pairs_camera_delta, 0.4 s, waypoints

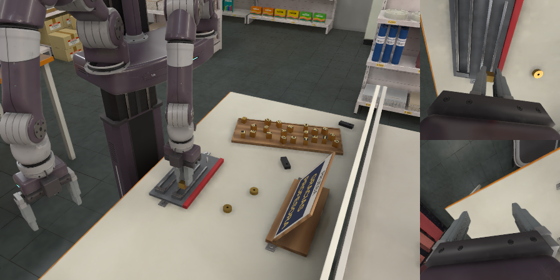R -352 160 797, 2 82 57, 68 -43 59, 94. L -76 116 1048, 2 82 57, 89 25 -38, 19. Base. Camera 751, -2 -82 -57

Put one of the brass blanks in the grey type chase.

R: position x=+0 y=+0 z=+0 | L: position x=-5 y=+2 z=-1 rotation rx=-0.1 ry=-0.1 rz=+0.0 grip=-19 | base forward=+0 left=+0 turn_left=+0.0
